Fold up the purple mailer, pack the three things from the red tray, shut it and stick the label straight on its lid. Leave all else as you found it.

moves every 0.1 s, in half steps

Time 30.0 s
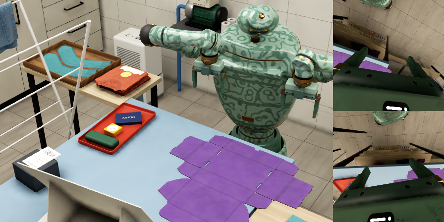C533 R537768702501600500589499455110e477724743 L618770657500600500590500456110e687731667

hold
hold
L498500501499500502500
L494502500499498504500
L488502497500496506500
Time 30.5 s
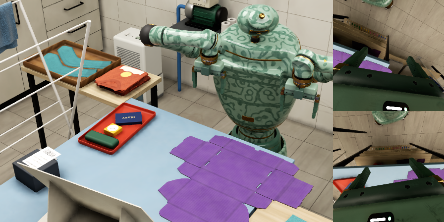C533 R537768702501600500589499455110e477724743 L617770657499600500590501456110e687732667

R501498502 L483502495500496508500
L477504493499496510500e498498499
L471504492498494514500e498498499
L465504490499494518500e499504498
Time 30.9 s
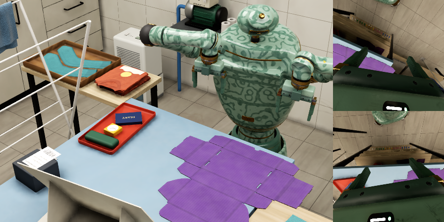C533 R537768702501600500589499455110e477724743 L611771655490599499591509460110e687732667

L460504486498494520500e501504498
L456504481495494524500e495504496
L448500477493494525500e497506495
L443498473492494529500e497506495
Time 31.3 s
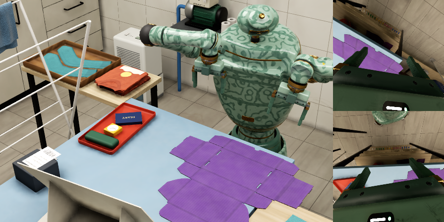C533 R537768702501600500589499455110e477724743 L601772651473596496590523463110e686733666

L439494467490496533500e499508496
L436490463487498536500e499508496
L431484457484498539500e498512493
L429476456479500542500e500514494
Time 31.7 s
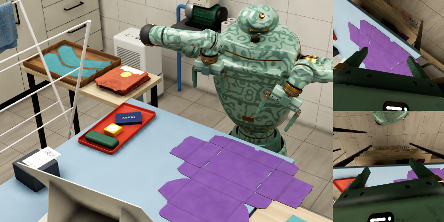C533 R537768702501600500589499455110e477724743 L588770642450586487582542462110e685734665

L430470455477502543500e496514493
L431460453474506545500e495508494
L432452455469508547500e497510495
L435444460465510548500e500516494
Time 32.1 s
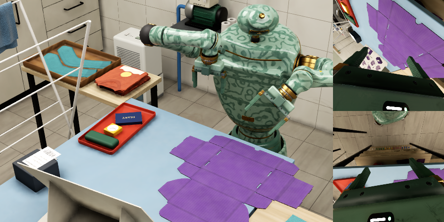C533 R537768702501600500589499455110e477724743 L575763634429566477567556451110e684736663

L439438466463512549500e498516493
L445430474459516548500e494514492
L453424484455518547500e494514492
L460416495447522547500e496514493
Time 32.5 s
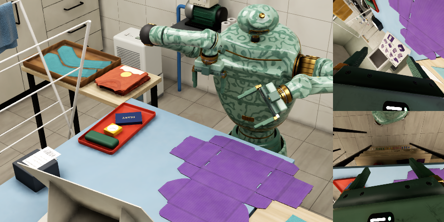C533 R537768702501600500589499455110e477724743 L562747628407525472537555425110e683739661

L467414505435524544500e494512492
L477420516427526535500
L483434530420526523500
L486448540418524516500e490502493
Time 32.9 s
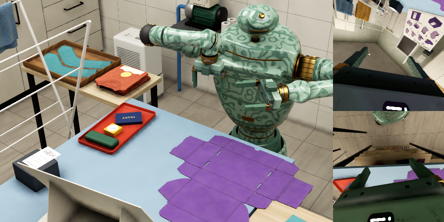C533 R537768702501600500589499455110e477724743 L557732632401493487512513402110e681738661

L490466549420526510500e490510491
L492484556421528506500
L493500567420532502500
L496514576421536500500e487496494
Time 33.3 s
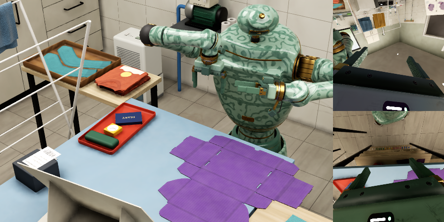C533 R537768702501600500589499455110e477724743 L555730644402489514491457410110e679738659

L501526582422540496500e485496494
L508540579425542493500e487498494
L515550577426546491500e485496494
L522564567429546486500e481496492
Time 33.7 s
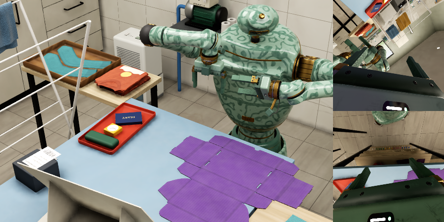C533 R537768702501600500589499455110e477724743 L557738659409506542469422445110e676738658

L529570550434542483500e483492495
L534578535437540480500e485492496
L539580518440538476500e485494496
L541578502443534473500e485494496
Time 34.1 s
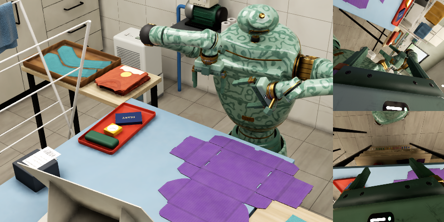C533 R537768702501600500589499455110e477724743 L565755666430545556447415501110e673737657

L545574488446530472500e485494496
L546566478450526471500e483494495
L546558470455522470500e485496496
L544552463459518469500e485496496
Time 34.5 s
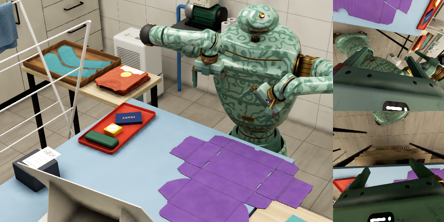C533 R537768702501600500589499455110e477724743 L575769661452575546435435539110e670736656

L541542458463514470500e485496496
L541532458467510471500e490492499
L540526457468508474500e488496497
L535520458472506475500e488498497
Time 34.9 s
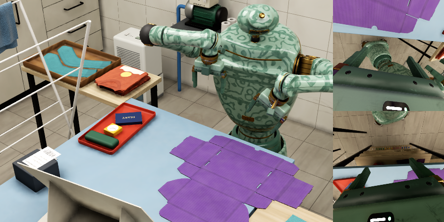C533 R537768702501600500589499455110e477724743 L583776652471591529428460557110e668736656

L532514461475504478500e488498497
L529510465476502481500e494494500
L526504468480502482500e492498498
L522502473484500485500e494500498
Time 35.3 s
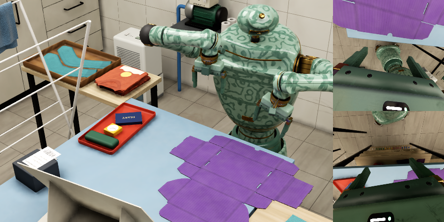C533 R537768702501600500589499455110e477724743 L588778645483597516425477562110e666735655

L517500478487500488500e496500499
L516500482488498490500e498494501
L510498486492498491500e496494501
L509498492495500494500e498500499
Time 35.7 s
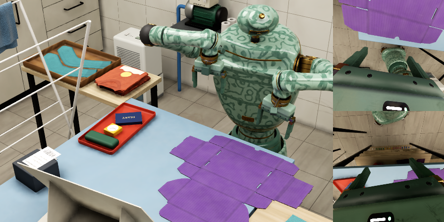C533 R537768702501600500589499455110e477724743 L592778640491599508423488563110e666735655

L503500497497500497500
hold
hold
hold
hold
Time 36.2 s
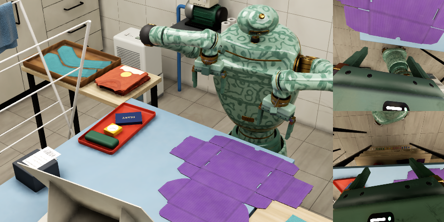C533 R537768702501600500589499455110e477724743 L592778640492599506423490563110e665735655

R500500500500500500460 L502500501500500500460
R499500502500500500460 L502498501500500500460
R499498502500500500460 L502498501500500500460
R501498502500500500475 L499498502500500500475
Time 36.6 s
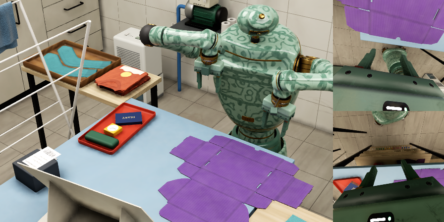C533 R537768702501600500589499455054e477724743 L592778640492599507423490563056e665735655

hold
hold
R500500500
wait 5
R501498502
hold
L501498502
hold
hold
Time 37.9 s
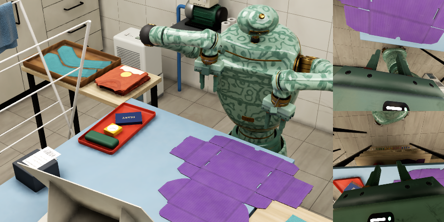C533 R537768702501600500589499455045e477724743 L592778640492599507423490563045e665735655

R499496502 L500496500
R501486504e502486507 L501484502e499492502
R503468505498500501500e507468512 L503468505e500480506
R503452505e510454515 L503452505e499466510
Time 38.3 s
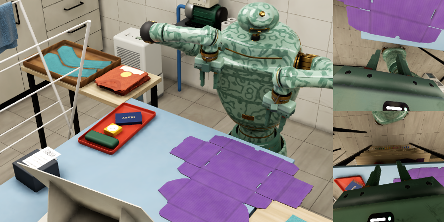C533 R537765702501600499590499455045e478721744 L592774640492599507423490563045e665733656

R503444505e512448516 L501444502498500501500e496456513
R499450502e512450516 L499450502e496456513
R498460499e509458513 L500460500500500500500e497462512
R499466498e507460510 L501468498e495466509
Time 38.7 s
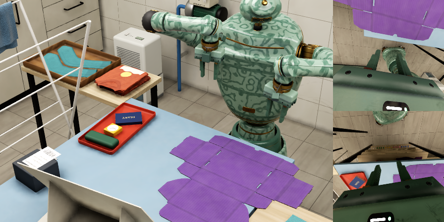C533 R537755703500600499589499455045e480711747 L592764641492599506423490563045e665724659

R501474498501500498500e506464508 L501476498e496468507
R501488498 L500490500500500500500e497486503
L500500500
R499504498502500501500
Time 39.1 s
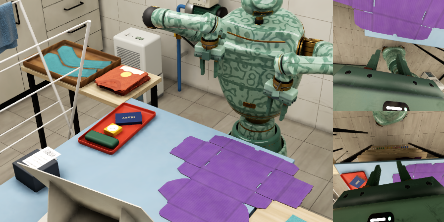C533 R537752702501600500589499455045e481707748 L592762640492599507423490563045e664721659

L499496498500500500500
hold
R507488504498506499500
R528454504498532501500 L499502502
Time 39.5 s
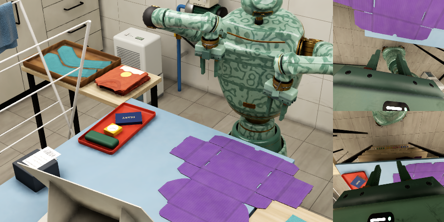C533 R538750702501600500588499452045e481707748 L592761640492599507423490563045e664720659

R551420504497558503500 L501508502
R562412503495570503500 L503510503
R558424502496570501500 L504510501
R549438498496570499500 L500510500
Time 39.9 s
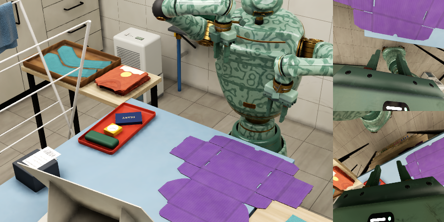C533 R549734703499600497554498416045e491697745 L592764640492599507423490563045e664722659

R545448495496572499500 L498512499
R542458491494572498500 L499510502
R538466490495572496500 L501510502
R532476489495572496500 L501510502
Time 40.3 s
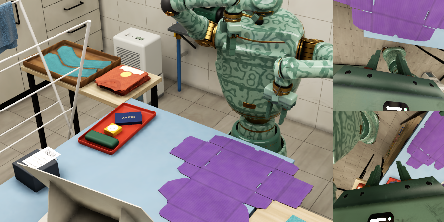C533 R557726701498600496512496401045e500691743 L592766640492599507423490563045e665723659

R529484486495572494500 L500510500
R526494483495570494500 L500510500
R520502481495570494500 L499510502
R516512480495572494500 L499510502
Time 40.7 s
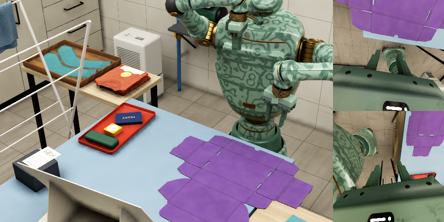C533 R562724697499600494461494408045e505690740 L592768640492599507423490563045e665724658

R513520477498572493500 L499510502
R510530474498572493500 L501512502
R506538473498570491500 L502512501
R502546471498570491500 L500510500
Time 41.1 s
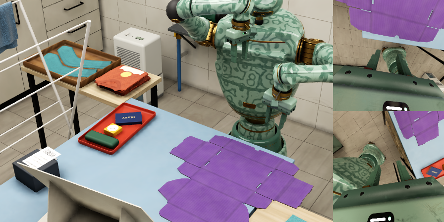C533 R565730692501600493420496440045e506695735 L592771640492599507423490563045e665726658

R498552470498572491500 L499510502
R497560468500570492500 L499510502
R494568465500572492500 L501510502
R490576464500570492500 L502510501
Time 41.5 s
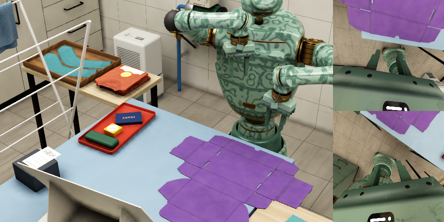C533 R564745684503600492400503494045e503704729 L592774640492599507423490563045e665727658

R486582463503570490500 L502510501
R481592459503572490500 L499510502
R477600456503572490500 L499510502
R474610455505570491500e481588478 L499510502
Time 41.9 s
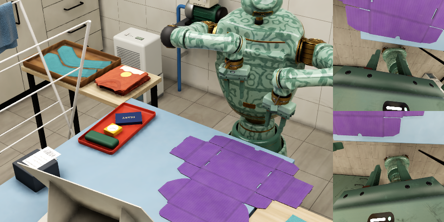C533 R560762676506600493408508538045e500718723 L592776640492599507423490563045e666728658

R473606457504564493500 L502510501
R483568474501540496500
hold
hold
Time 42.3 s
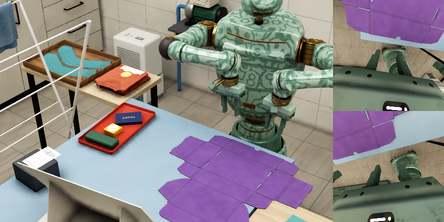C533 R557777670508599493424510564045e498729721 L592777640492599507423490563045e666729658

L499498502
hold
hold
R500498500
L499500502
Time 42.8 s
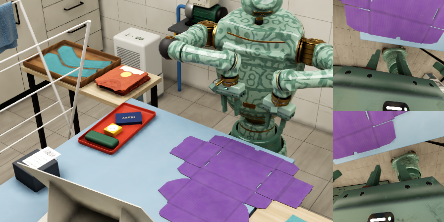C533 R556777670507599493423510563045e498729721 L592777640492599507423490563045e666729658

hold
hold
hold
hold
B501500500
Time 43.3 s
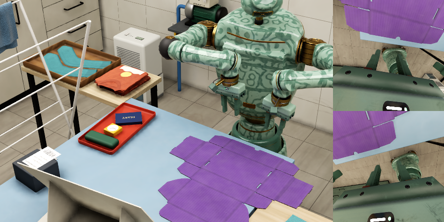C533 R556777670507599493423510563045e498729721 L592777640492599507423490563045e666729658

B503500500
B506500501
R498500499 B509500501
B511501502
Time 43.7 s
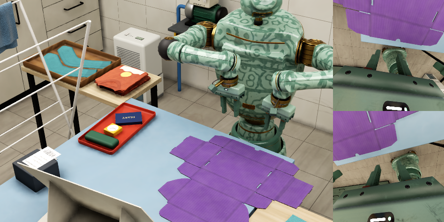C533 R556777668507599493423510563045e497729719 L591777638492599506423490563045e665729656

B513501502
B515501502
L500498500 B516500502
B518500502
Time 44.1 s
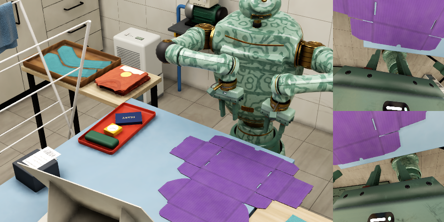C533 R553777661507599493423510563045e495729713 L590777632492599506423490563045e663729651

B520500503
B521501503
B521501503
B523501503
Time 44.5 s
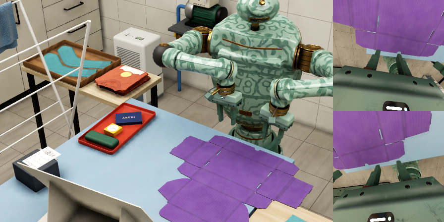C533 R551777654508599493422510562045e492729704 L588777625492599506422490562045e661729643

B524501503
B523501503
B523501503
B523501504
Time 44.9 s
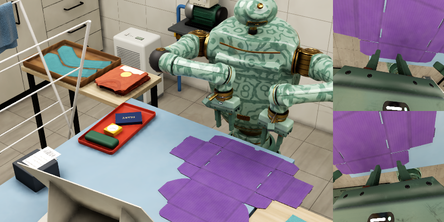C533 R548777644508599493422510561045e488729694 L585777616492599506422490561045e658729635

B523501504
B523501503
B522501502
B520500502
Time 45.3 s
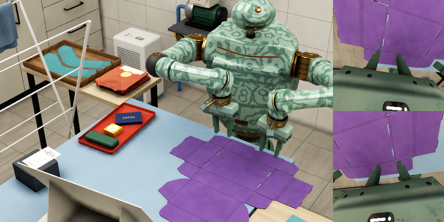C533 R546777635508599493421510561045e485729685 L583777607492599506421490561045e656729627

B518500503
B517501503
B516501502
B513500502
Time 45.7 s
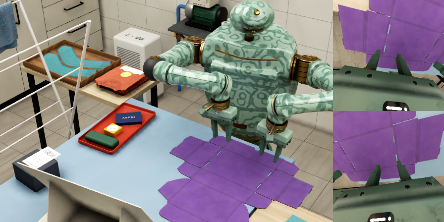C533 R544777627508599493421510560045e483729677 L581777599492599506421490560045e654729621

B511500502
B509500501
B507500500
B504500501
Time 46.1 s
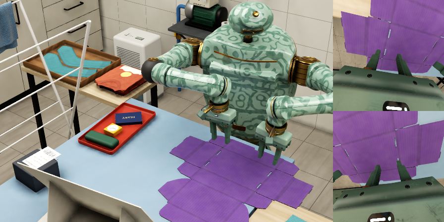C533 R543777624508599493421510560045e482729673 L580777596492599506421490560045e652729617

hold
hold
hold
hold
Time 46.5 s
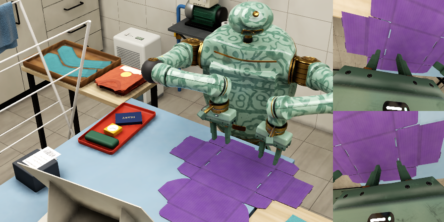C533 R543777624508599493420510560045e482729673 L580777596492599506420490560045e653729617

R500518500 L494518505
R500536500 L489536509
R500546500 L484546512
R499544498 L484544512
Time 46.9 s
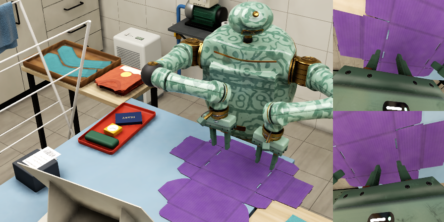C533 R543784624508599493421510560045e481733672 L577785598492599506420490560045e651732616

R500544500 L486544513
R500544500501500498500 L486546511
R500544500 L486546511500502500500
R501544498 L486544511
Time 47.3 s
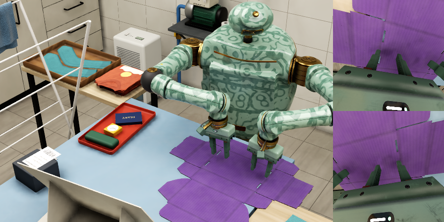C533 R543794623509599494421511560045e481739672 L575794600492599506421490560045e649737615

R500536500 L491534508
R502524501 L497524503
R501512502 L499512502
hold
